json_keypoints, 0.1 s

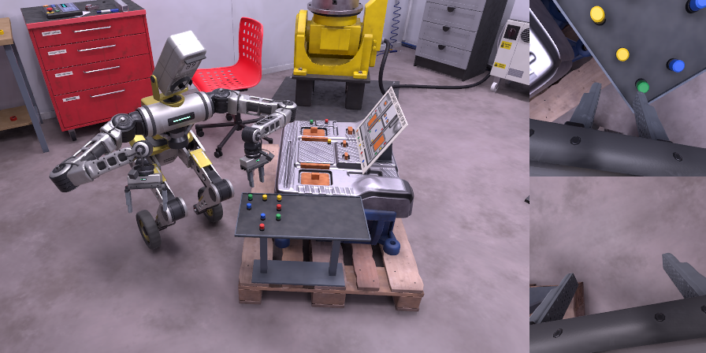R 388 -283 613, 39 -23 -89, -50 -87 0, 110. L 404 171 550, 13 1 -99, 9 -100 0, 43. Base. Camera 1522 -571 1505, -67 47 -57, 58 82 -1
{"right": {"points": [341.2, -255.2, 720.3, 420.5, -226.2, 613.1, 355.6, -338.9, 613.5]}, "left": {"points": [387.7, 168.9, 668.5, 406.2, 139.4, 549.5, 400.9, 201.8, 549.7]}, "base": [0.0, 0.0, 0.000]}

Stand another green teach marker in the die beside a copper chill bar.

{"left": {"points": [396.0, 133.2, 668.4, 413.4, 101.4, 549.8, 412.4, 164.0, 549.4]}}
